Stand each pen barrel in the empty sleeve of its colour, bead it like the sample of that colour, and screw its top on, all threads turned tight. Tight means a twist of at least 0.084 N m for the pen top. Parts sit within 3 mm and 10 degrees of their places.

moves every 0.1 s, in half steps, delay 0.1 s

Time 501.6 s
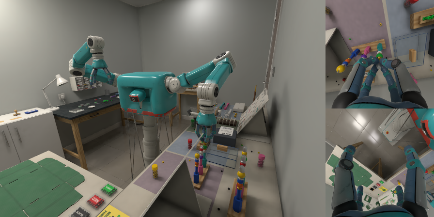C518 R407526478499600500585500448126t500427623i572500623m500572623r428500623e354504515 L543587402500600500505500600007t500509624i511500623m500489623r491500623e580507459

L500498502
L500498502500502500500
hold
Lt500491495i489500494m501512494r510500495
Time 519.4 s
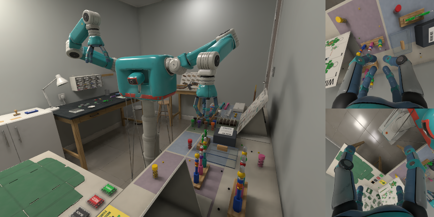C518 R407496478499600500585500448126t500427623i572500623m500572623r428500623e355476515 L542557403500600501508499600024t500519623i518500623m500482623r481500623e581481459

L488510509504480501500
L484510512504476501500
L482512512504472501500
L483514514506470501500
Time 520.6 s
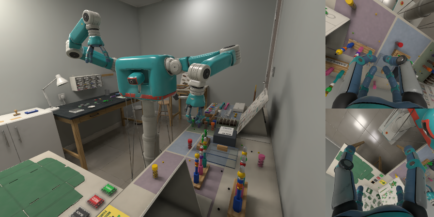C518 R407496478499600500585500448126t500427623i572500623m500572623r428500623e355476515 L531568412494599511430487571024t500519623i518500623m500482623r481500623e585498456

L500508520508436498500e513542514
L504508520507432496500e516544519
L510506520509430496500e517542523
L516506519509428496500e516538525
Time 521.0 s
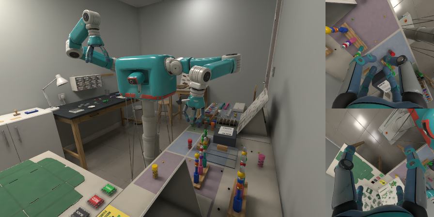C518 R407496478500600500585500448126t500427623i572500623m500572623r428500623e355475515 L531570417490599513405486528024t500519623i518500623m500482623r481500623e588508459

L520504518509426494500e516540529
L526502517509424494500e518538535
L532500518507422494500e519532541
L535500519507422492500e517532541
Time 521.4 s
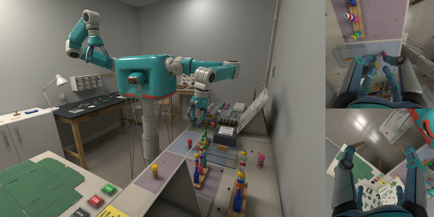C518 R407496478500600500585500448126t500427623i572500623m500572623r428500623e355475515 L535571420487598512403490478024t500519623i518500623m500482623r481500623e592517466

L539498518509422492500e515532542
L545496517509422492500e516526546
L547494519507422492500e514518546
L549494520506424491500e514516548
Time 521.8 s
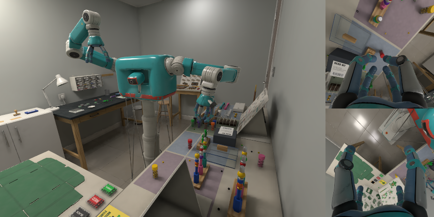C518 R407496478500600500585500448126t500427623i572500623m500572623r428500623e355475515 L545571424486599508438498421024t500519623i518500623m500482623r481500623e596523476

L552492522506426491500e512514547
L552492522504428491500
L552490524504430491500
L550490524504434491500
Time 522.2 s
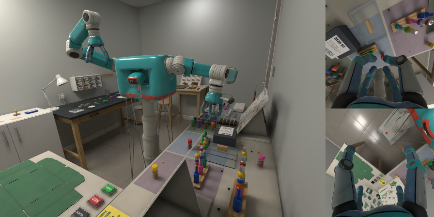C518 R407496478499600500585500448126t500427623i572500623m500572623r428500623e355476515 L555570428489599505484503401024t500519623i518500623m500482623r481500623e599527487

L548490525502438491500
L546488523502444491500
L541488522503448493500
L539488520501452494500
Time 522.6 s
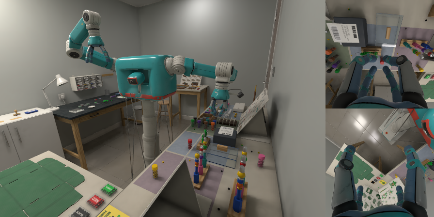C518 R407496478499600500585500448126t500427623i572500623m500572623r428500623e355475515 L567567434494600502536504407024t500519623i518500623m500482623r481500623e600527496

L535490519499460494500
L528490518499466494500
L524490515501472494500
L519492512501478496500
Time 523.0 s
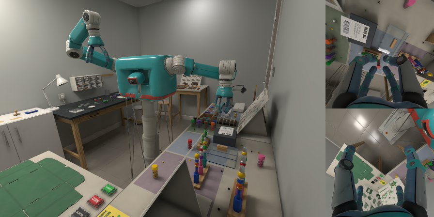C518 R407496478499600500585500448126t500427623i572500623m500572623r428500623e355475515 L574565438498600500562501422024t500519623i518500623m500482623r481500623e600528503

L514494507500484498500
L507496505500492498500
hold
L500498502500500500500
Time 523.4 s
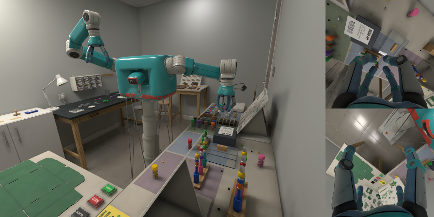C518 R407496478499600500585500448126t500427623i572500623m500572623r428500623e355475515 L577565439500600500570500428024t500519623i518500623m500482623r481500623e600528506

hold
hold
L510512520500488500500t500501500i501500500m500499500r499500500
L523526540500476500500
L532536555500470500500
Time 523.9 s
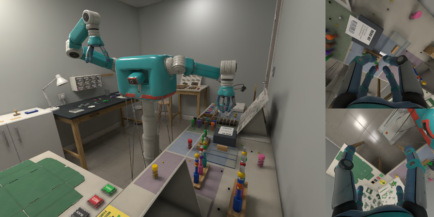C518 R407496478499600500585500448126t500427623i572500623m500572623r428500623e355475515 L578567442500600500574500433025t500519623i519500623m500481623r481500623e600528508

L534540562500466500500i501500500
L537544566500464500500
L536546564500464500500
L536546564500464500500
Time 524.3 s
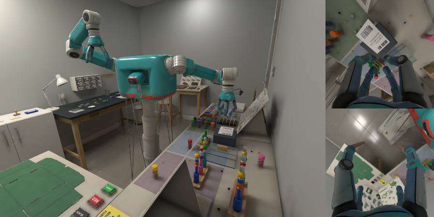C518 R407496478499600500585500448126t500427623i572500623m500572623r428500623e355475515 L586576456500600500589500455026t500520623i520500623m500481623r480500623e596533525

L536546564500464500500
L536546564500464500500e452540563
L534548564500464500500e447546556
L534550562502464500500e452530551
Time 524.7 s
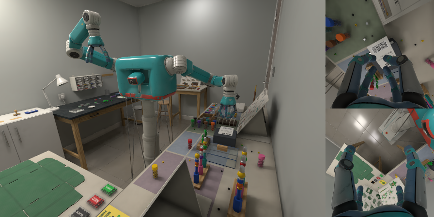C518 R407496478499600500585500448126t500427623i572500623m500572623r428500623e355476515 L593587470500600499598500481026t500520623i520500623m500481623r480500623e588539540

L533550560502464500500e448536542
L532554556500464500500e442548533
L528560553500464500500e448540525
L524564544500468500500
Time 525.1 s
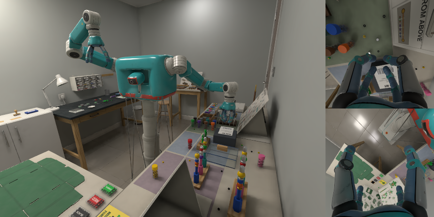C518 R407496478499600500585500448126t500427623i572500623m500572623r428500623e355476515 L600599483500600500600500509026t500520623i520500623m500481623r480500623e575548550

L520564535500472500500
L511554522500484500500
L504542511
L503522505
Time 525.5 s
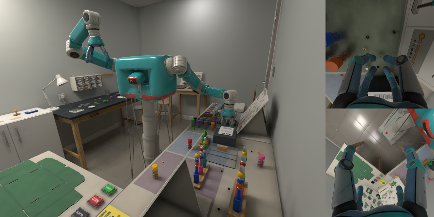C518 R407496478499600500585500448126t500427623i572500623m500572623r428500623e355476515 L604613490499600500597501525026t500520623i520500623m500481623r480500623e568554552

hold
hold
hold
L500498500
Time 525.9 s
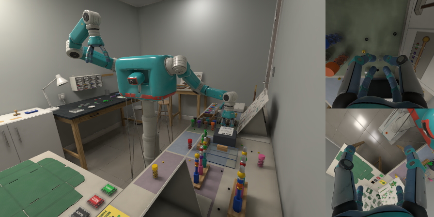C518 R407496478499600500585500448126t500427623i572500623m500572623r428500623e355476515 L604615490500600500597500525026t500520623i520500623m500481623r480500623e567555552

hold
hold
L500514498
L501530496
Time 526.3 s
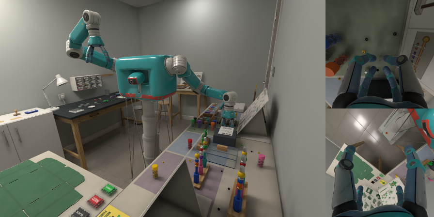C518 R407496478499600500585500448126t500427623i572500623m500572623r428500623e355476515 L604615490500600500597500525026t500520623i520500623m500481623r480500623e567555552

L501530496
L500522498
L498516500
L500512500
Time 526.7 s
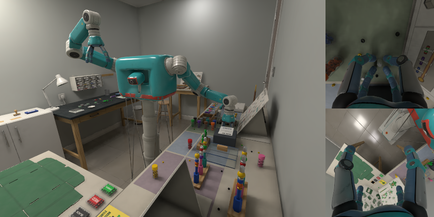C518 R407496478499600500585500448126t500427623i572500623m500572623r428500623e355476515 L604621490500600500597500525026t500520623i520500623m500481623r480500623e567557550

L500506500
hold
hold
Lt500495500i495500500m500505500r505500500
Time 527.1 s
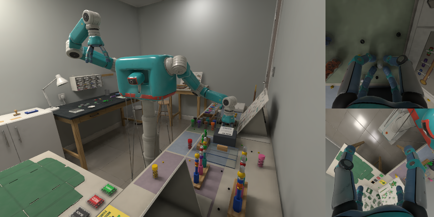C518 R407496478500600500585500448126t500427623i572500623m500572623r428500623e355476515 L604622490500600500597500525025t500520623i520500623m500481623r480500623e566557550

hold
Lt500495500m500505500r505500500
Lt500495500i495500500m500505500r506500500
Lt500495500i495500500m500505500
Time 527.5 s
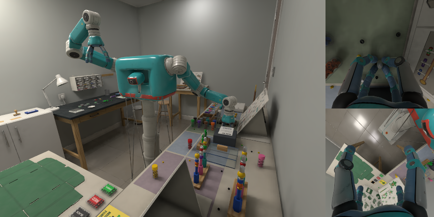C518 R407496478500600500585500448126t500427623i572500623m500572623r428500623e355476515 L604622490500600500597500525017t500515623i516500623m500485623r484500623e566557550

Lt500495500i495500500m500505500r506500500
Lt500495500i495500500m500505500r506500500
Lt500500499i499500500m500501500r506500500
Lt500497498i496500498m500505498r504500498
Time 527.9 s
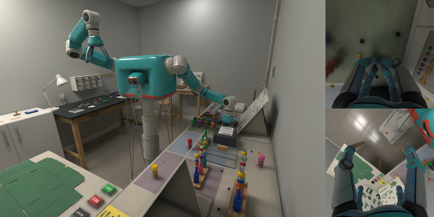C518 R407496478500600500585500448126t500427623i572500623m500572623r428500623e355476515 L604622489500600499597500525009t500511624i512500624m500488624r489500624e566557550

Lt500494497i491500495m500510495r509500495
Lt500492496i488500493m500512493r510500493
Li489500494m500511494r510500494
hold
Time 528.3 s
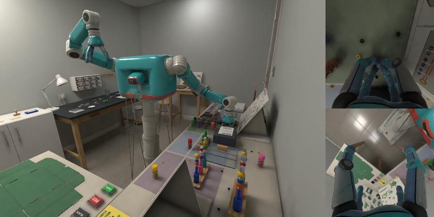C518 R407496478500600500585500448126t500427623i572500623m500572623r428500623e355476515 L604622489500600499597500525007t500510623i511500623m500490623r490500623e566558550

Li490500495r509500495
hold
hold
L500492502
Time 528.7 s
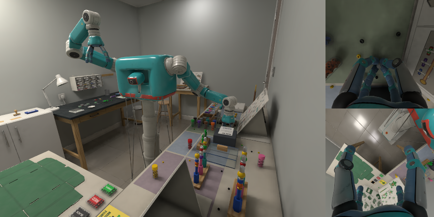C518 R407496478500600500585500448126t500427623i572500623m500572623r428500623e355476515 L604622489500600499597500525007t500510623i511500623m500490623r490500623e566558550

L500480502
L502464500
L500452498
L489434486500498500500
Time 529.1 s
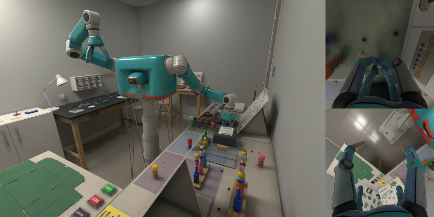C518 R407496478499600500585500448126t500427623i572500623m500572623r428500623e355476515 L604618489500600500597500525007t500510623i511500623m500490623r490500623e567556551

L480420472
L473412461e527490482
L470410453500498502500
L464414448
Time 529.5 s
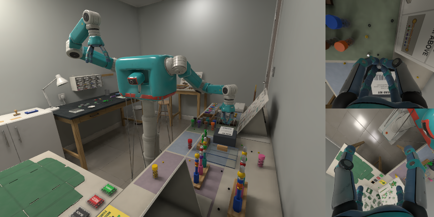C518 R407496478499600500585500448126t500427623i572500623m500572623r428500623e355476515 L599599482500600499597500526007t500510623i511500623m500490623r490500623e571553550

L462418445500498500500
L458426437500498500500e549484443
L454436430500498500500e564458437
L447450423500496502500e566452427
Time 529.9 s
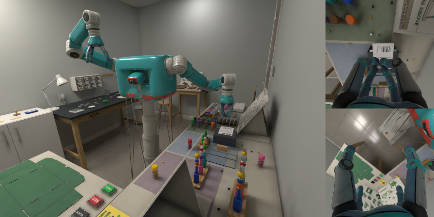C518 R407496478499600500585500448126t500427623i572500623m500572623r428500623e355475515 L590582469500600499596500528007t500510623i511500623m500490623r490500623e581550540

L444462420e557456414
L443470416500498500500e551452405
L441476414500498500500e539460396
L439484415e528462394
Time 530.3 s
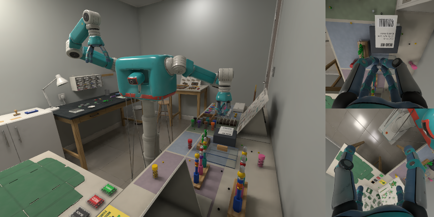C518 R407496478499600500585500448126t500427623i572500623m500572623r428500623e355475515 L578575451501600500595499530007t500510623i511500623m500490623r490500623e595539522

L440488412500496502500e518466392
L440492412e503478387
L440496412498498500500e495470391
L441498414498498500500e492454397
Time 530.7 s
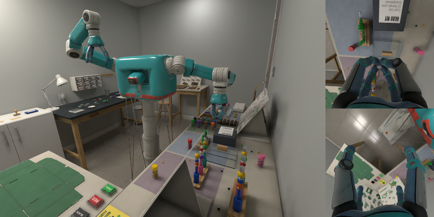C518 R407496478499600500585500448126t500427623i572500623m500572623r428500623e355475515 L565573431500600501595500532007t500510623i511500623m500490623r490500623e599532497

L439498415e480462396
L439498415498498502500e468474398
L439498413e461480404
L441498414500498500500m501511495e451488404
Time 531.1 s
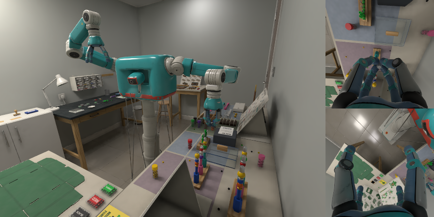C518 R407496478499600500585500448126t500427623i572500623m500572623r428500623e355475515 L551574412500600500594500533007t500510623i511500623m500490623r490500623e595524473

L441496414500496500500m501511495e444506412
L439496413m501511495e435524418
L439500415498498500500m501511494e428532423
L442504420i490501495m501511494e426530432
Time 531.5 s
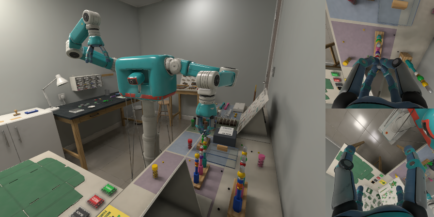C518 R407496478499600500585500448126t500427623i572500623m500572623r428500623e355476516 L538574392500600501593499536007t500510623i511500623m500489624r490500623e582524453

L449510431i490501495m502511494e429528444
L465520452i490501495m502511494
L482526475i490501495m502511494
L494516491i490501495m502511494
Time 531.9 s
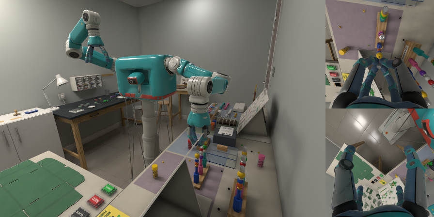C518 R407496478500600500585500448126t500427623i572500623m500572623r428500623e355475515 L529578379501600501593499536007t500510623i511500623m500490623r490500623e567530440

Li490501495m502511494r509501496
Li490501495m502511494r509501496
Li490501495m502511494
Li490501495m502511494r509501495
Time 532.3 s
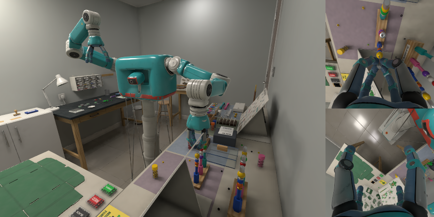C518 R407496478499600500585500448126t500427623i572500623m500572623r428500623e355475515 L529580378500600500593500536007t500510623i511500623m500490623r490500623e566532440

Li490501495m502511494r509501495
Li490501495m502511494r509501495
Li490501495m502511494r509501495
L500498502i490501495m502511494
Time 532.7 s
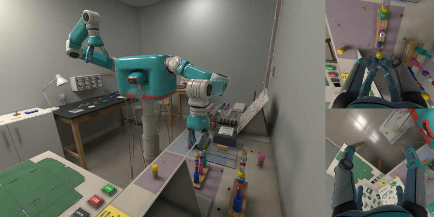C518 R407496478499600500585500448126t500427623i572500623m500572623r428500623e355475515 L529580378500600500593500536007t500510623i511500623m500490623r490500623e566531440

Li489501495m502511494
L500500502i489501495m502511494r509501496
L500508502i489501495m502511494r508501496
L500518502i489501494m502511494r509501495
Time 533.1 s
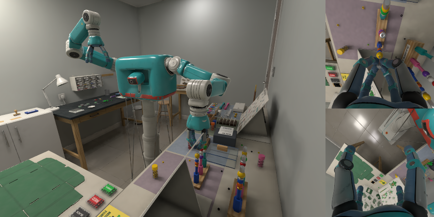C518 R407496478499600500585500448126t500427623i572500623m500572623r428500623e355475515 L529580378500600500593500536007t500510623i511500623m500490623r490500623e566532440

L500520500i490501494m502511494r509501495
L502518502500498500500i490501494m502511494r509501495
L500512502i490501495m502511494r509501495
L500508502i490501495m502511494r509501495
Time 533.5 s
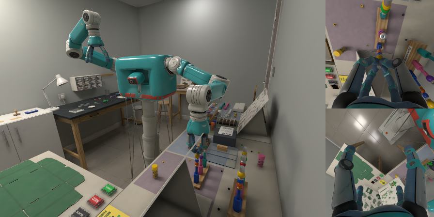C518 R407496478499600500585500448126t500427623i572500623m500572623r428500623e355475515 L529585378500600500593500537007t500510623i511500623m500490623r490500623e566533440

L500506502i490501495m502511494r509501496
L501504504i489501495m502511494r509501496
Li489501495m502511494r509501496
Li490501494m502511494r509501495
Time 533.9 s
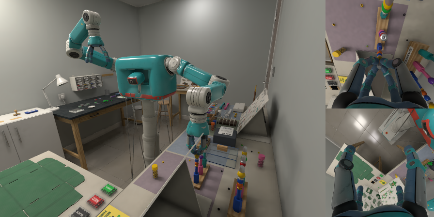C518 R407496478500600500585500448126t500427623i572500623m500572623r428500623e355475515 L529586378500600500593500537007t500510623i511500623m500490623r490500623e566534440

Li490501494m502511494r509501495
Li490501495m502511494r509501495
L500500502500504500500i490501495m502511494r509501495
L500500502500516500500i489501495m502511494r509501496
L502500502500528500500i489501494m502511494r509501495
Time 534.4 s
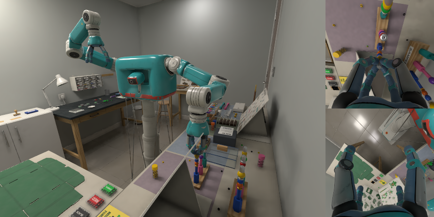C518 R407496478499600500585500448126t500427623i572500623m500572623r428500623e355475515 L528586378500600500594500534007t500510623i511500623m500490623r490500623e566534440

L502500500500536500500i489501494m502511494r509501495
L500500502498536500500i489501494m502511494r509501495
L501500504493532504500i490501495m502511494r509501496
L504500507485530507500i490501495m502511494r509501496
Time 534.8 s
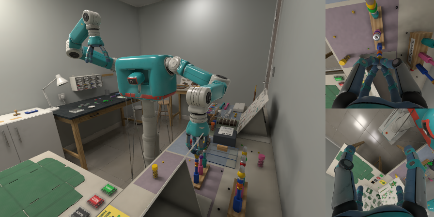C518 R407496478500600500585500448126t500427623i572500623m500572623r428500623e355475515 L528586378500600498600501509007t500510623i511500623m500490623r490500623e566533440

L506500509482528510500i490501495m502511494r509501495
L506500507483528508500i489501495m502511494r509501495
L503500505488536502500i489501495m502511494r510501495
L500500502491550496500i490501495m502511494r510501495
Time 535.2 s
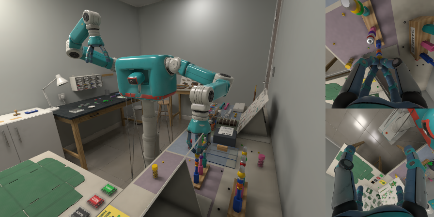C518 R407496478499600500585500448126t500427623i572500623m500572623r428500623e355475515 L529586379492599487599506487007t500510623i510500623m500490623r490500623e573532446

L500500502492570491500i490501495m502511494r510501495
L500500502493586487500i490501495m502511494r510501495
L500500502491594486500i490501495m502511494r510501495
L500500502491596488500i490501495m502511494r510501495
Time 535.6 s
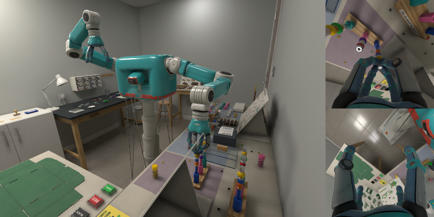C518 R407496478499600500585500448126t500427623i572500623m500572623r428500623e355475515 L529586379492599486577497436007t500510623i510500623m500490623r490500623e574530446

L502500502493594487500i490501495m502511494r510501495
L502500500491594488500i490501495m502511494r510501494
L500500502491596488500i490501495m502511495r510501495e502496500
L500500502491592488500i490501495m502510495r510501495
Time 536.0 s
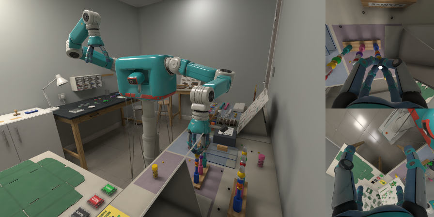C518 R407496478499600500585500448126t500427623i572500623m500572623r428500623e355475515 L529586379492599487514488402007t500510623i510500623m500490623r490500623e575527445

L502500502494576489500i490502495m502510495r510502495
L502500502494556491500i490502495m502510495r510502495
L500500502497532495500i490502495m502510495r510502495
Li490502495m502510495r510502495
